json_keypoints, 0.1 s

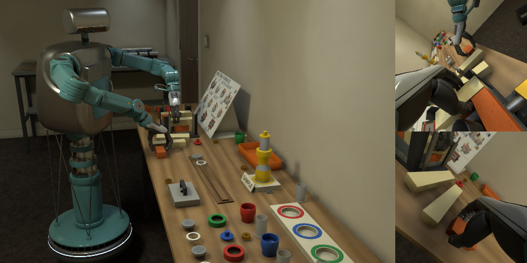R 506 -233 29, 0 0 -100, 91 42 0, 46, tips 15 16 125, 21 77 126, 4 78 125. L 514 13 88, 5 2 -100, -41 91 0, 37, tips 16 -20 124, 21 -72 125, 5 -73 126. Base. Camera 1023 -1893 699, -19 93 -32, 98 20 -1
{"right": {"points": [505.7, -232.9, 149.2, 475.5, -247.2, 29.3, 535.8, -219.4, 29.2], "thumb": [15.1, 16.1, 124.7], "index": [21.3, 77.3, 125.8], "middle": [4.1, 77.6, 125.5]}, "left": {"points": [508.4, 11.0, 208.3, 502.3, 39.6, 88.4, 525.8, -12.7, 88.5], "thumb": [15.7, -20.1, 124.5], "index": [21.0, -72.3, 125.2], "middle": [4.8, -72.7, 125.7]}, "base": [0.0, 0.0, 0.000]}

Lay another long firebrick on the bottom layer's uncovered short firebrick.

{"right": {"points": [505.6, -232.9, 149.4, 479.2, -245.4, 29.4, 532.0, -221.1, 29.3], "thumb": [15.1, 20.0, 124.7], "index": [21.3, 71.1, 125.8], "middle": [4.1, 72.5, 125.5]}, "left": {"points": [508.2, 11.1, 208.2, 501.6, 40.8, 88.4, 526.1, -13.6, 88.4], "thumb": [15.7, -18.7, 124.5], "index": [21.0, -74.2, 125.2], "middle": [4.8, -75.1, 125.7]}, "base": [0.1, -0.2, 0.000]}
